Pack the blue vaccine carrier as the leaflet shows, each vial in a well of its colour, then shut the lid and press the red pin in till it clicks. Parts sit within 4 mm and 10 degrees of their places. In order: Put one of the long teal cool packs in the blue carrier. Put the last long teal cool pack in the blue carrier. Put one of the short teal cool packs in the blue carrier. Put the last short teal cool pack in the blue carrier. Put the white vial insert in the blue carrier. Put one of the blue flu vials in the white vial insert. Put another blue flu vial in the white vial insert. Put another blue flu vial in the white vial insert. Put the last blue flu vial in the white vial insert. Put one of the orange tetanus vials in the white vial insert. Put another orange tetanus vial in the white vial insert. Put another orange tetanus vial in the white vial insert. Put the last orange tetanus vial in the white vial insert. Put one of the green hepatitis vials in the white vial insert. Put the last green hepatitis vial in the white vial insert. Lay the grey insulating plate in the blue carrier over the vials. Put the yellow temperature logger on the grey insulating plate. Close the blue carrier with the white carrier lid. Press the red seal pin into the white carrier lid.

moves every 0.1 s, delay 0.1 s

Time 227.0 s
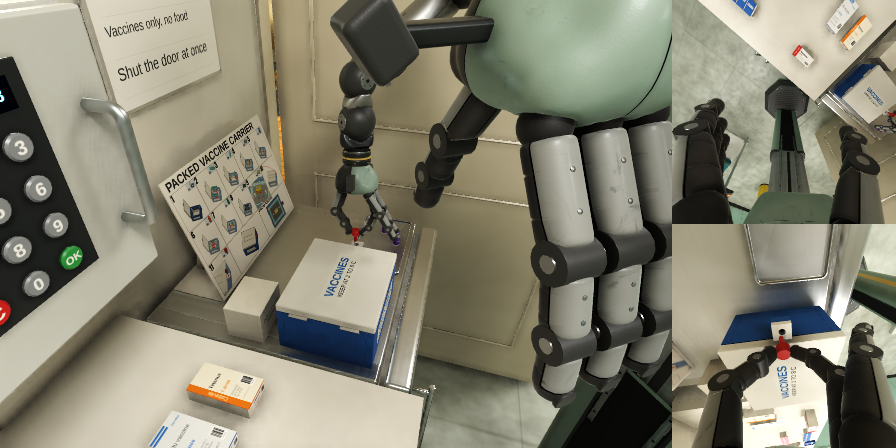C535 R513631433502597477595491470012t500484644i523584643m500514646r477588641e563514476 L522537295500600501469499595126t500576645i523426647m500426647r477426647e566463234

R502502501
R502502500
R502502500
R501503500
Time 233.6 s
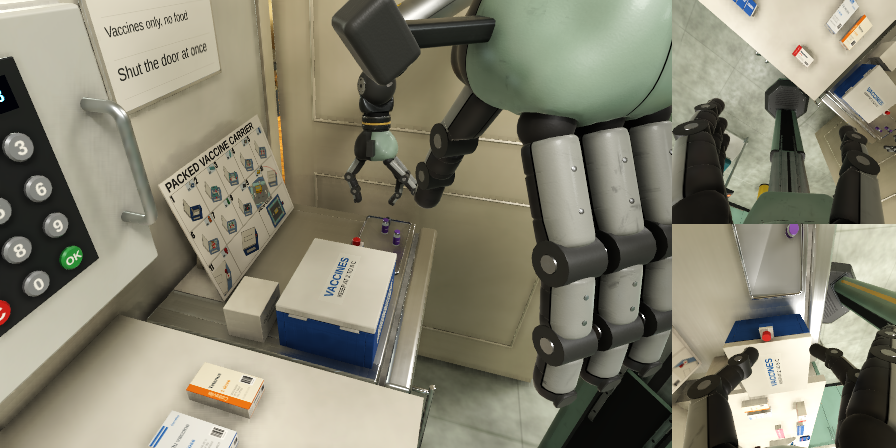C535 R523615441503597478595490470059t500461645i523601631m500537646r477603629e581506477 L522537295500600501469499595126t500576645i523426647m500426647r477426647e566463234

hold
hold
hold
hold
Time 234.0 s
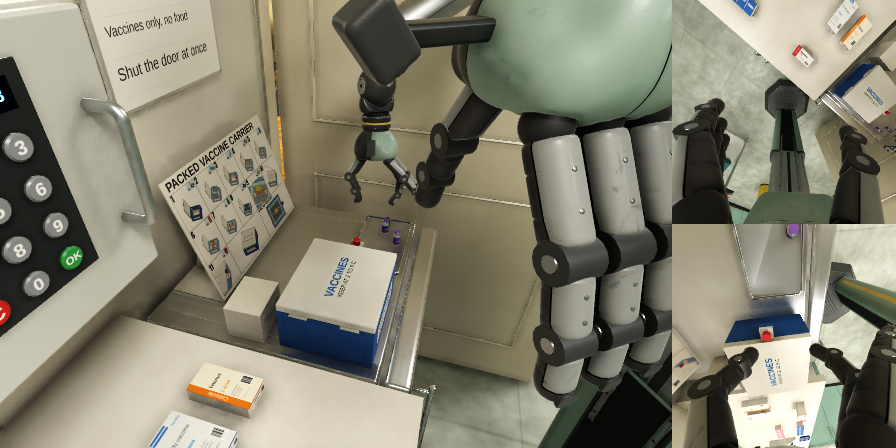C535 R523615441503597478595490470059t500461645i523601631m500537646r477603629e581506477 L522537295500600501469499595126t500576645i523426647m500426647r477426647e566463234

done
